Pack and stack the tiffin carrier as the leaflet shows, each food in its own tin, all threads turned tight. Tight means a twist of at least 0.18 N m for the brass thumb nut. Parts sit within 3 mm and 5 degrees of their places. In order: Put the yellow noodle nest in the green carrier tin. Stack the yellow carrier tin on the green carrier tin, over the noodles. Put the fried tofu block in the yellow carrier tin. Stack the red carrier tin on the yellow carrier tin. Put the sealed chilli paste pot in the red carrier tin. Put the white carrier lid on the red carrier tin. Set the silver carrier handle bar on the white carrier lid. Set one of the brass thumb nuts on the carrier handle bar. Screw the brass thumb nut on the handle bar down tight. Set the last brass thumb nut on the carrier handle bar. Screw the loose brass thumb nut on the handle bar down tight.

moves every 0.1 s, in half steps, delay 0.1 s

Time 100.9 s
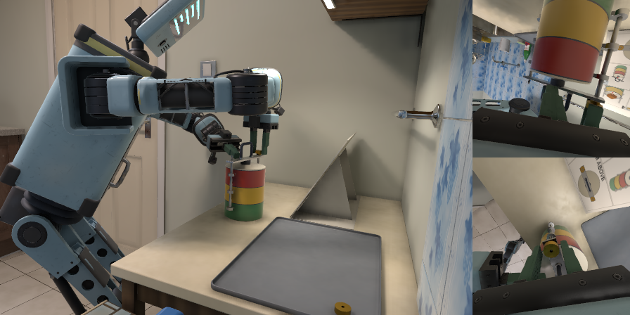C510 R522540511500600499577500436034e507495437 L503543501542526413590500543000e454524622

hold
L500506500
L500512500
L500514500
L500512500
L500508500
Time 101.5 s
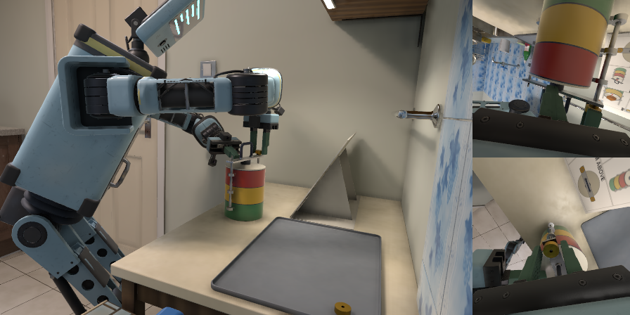C510 R522540511500600499577500436034e507495437 L503545501542526413590500543000e453526622

hold
hold
R500500500500520500482 L500502500
R500500500500544500500 L500504500
R500500500500572500500 L500508500
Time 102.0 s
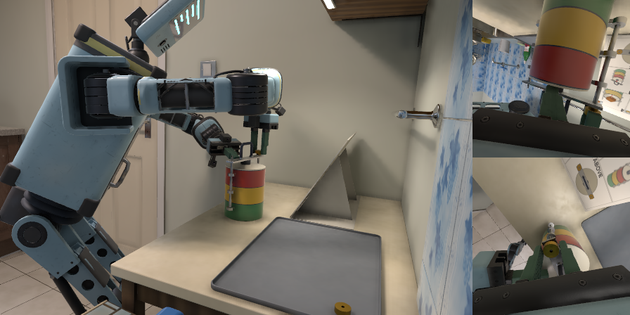C510 R522540511500600500566500425026e507495437 L503546501542526413590500543000e453527622

R500500500500594500500e500494500 L500508500
R500500500498606499500 L500512500
R500500500498610499500 L502514501
R500500500498608499500e499494497 L502516501
R501500498498608499500
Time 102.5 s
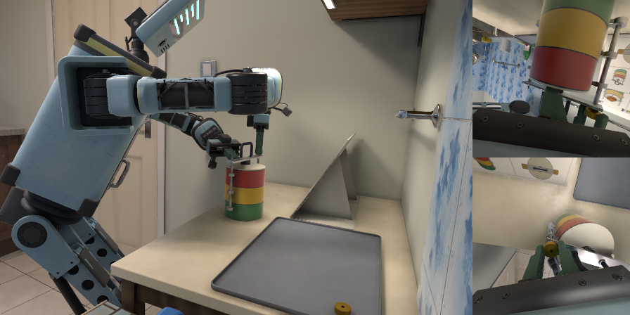C510 R522540511499600500477500403025e507494437 L503546501542524412590500543000e453528622

R501500498498610499500 L502518501
R501500498498608499500e500494500
R501500498498608499500
R501500498497608501500
R501500498497608501500e499490502
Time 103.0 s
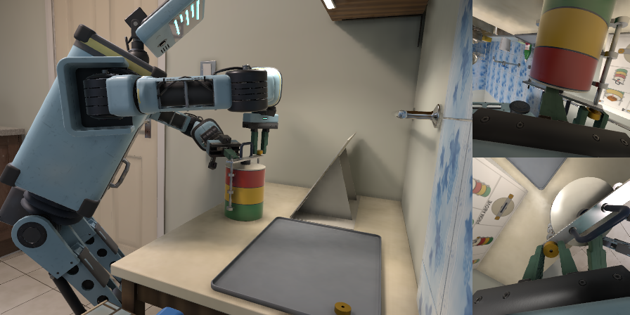C510 R522541512500600501405500468025e507494436 L502546501542523412590500543000e452529622

R501500498497608501500
R499500497497610501500
R499500497497608501500e499490502
R499500497497610501500
R499500497498610499500
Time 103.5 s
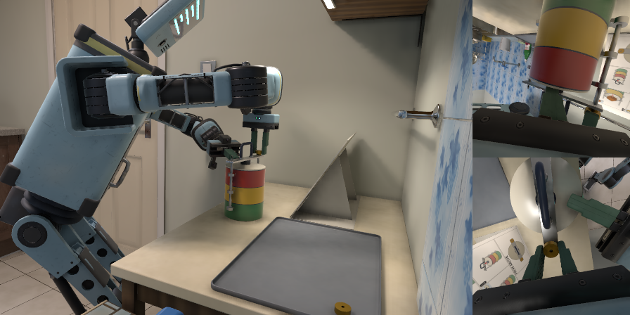C510 R522541512500600500417500556025e507492436 L503546501542523412590500543000e452529622

R499500497498608499500
R499502497498608499500e499490502
R498502499497608501500
R498502499497608501500
R498502499497608501500e498488499
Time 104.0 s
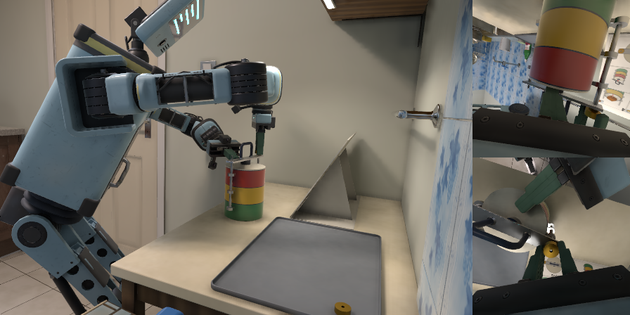C510 R522541511500600500513500599025e507490436 L503546501542523412590500543000e452529621

R498502499498608499500
R498502499498610499500
R498502499497608501500
R498502499497610501500e498488504
R498502499497594501510
